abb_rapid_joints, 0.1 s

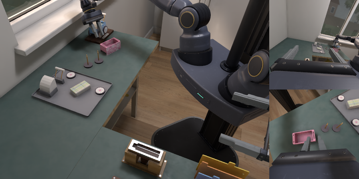R joints 70 63 61 45 137 -106 -134, 396 -551 111, -15 56 -81, 97 25 0, 25. L joints 65 11 14 109 63 91 54, 386 328 360, 57 -82 -7, -81 -57 15, 110. Torso joints 529. Camera 721 500 724, -34 -64 -69, -89 45 3
T_ROB_R: MoveAbsJ [70.1,63.2,61.1,45.0,136.6,-105.7,-133.6], vmax, fine, tool0;
T_ROB_R: g_MoveTo 25.0;
T_ROB_L: MoveAbsJ [65.3,10.5,13.6,109.5,63.0,91.0,54.1], vmax, fine, tool0;
T_ROB_L: g_MoveTo 110.0;
Set_torso [528.9];

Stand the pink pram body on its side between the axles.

T_ROB_R: MoveAbsJ [69.1,65.7,60.0,43.4,134.4,-106.0,-138.3], vmax, fine, tool0;
T_ROB_L: MoveAbsJ [65.4,10.6,13.5,109.5,63.0,90.9,54.0], vmax, fine, tool0;
